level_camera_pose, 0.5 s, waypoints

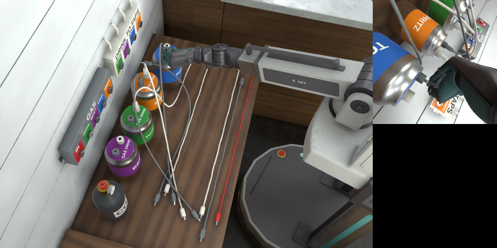R -85 1177 993, -70 16 70, -70 7 -71, 11, tips 14 33 122, 23 60 122, 7 59 122, -8 29 65, -17 31 57. Base. Camera 2155, 0 87 49, 100 0 0
R479794498430516570430507429011t500500500i500500500m500500500r500500500l500500500 B500500500

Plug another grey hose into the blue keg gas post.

R479797498431518570430507429000t504522491i499490497m499489495r500500498l500499502
